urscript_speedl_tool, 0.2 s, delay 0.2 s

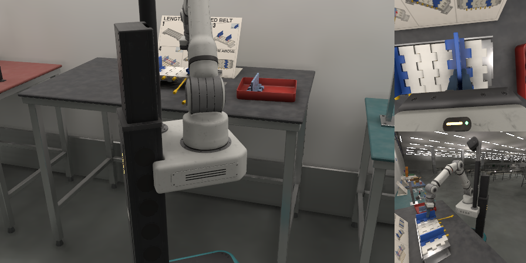R -18 475 1864, 8 97 24, 95 0 -30, 8. Base. Camera 585, -1 40 92, 100 2 0

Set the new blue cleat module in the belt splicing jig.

speedl(in_tool([-0.018, 0.004, 0.048, 0.01, -0.05, 0.00]), a=5)
rq_move(255)
set_base([0.000, 0.000, 0.00])
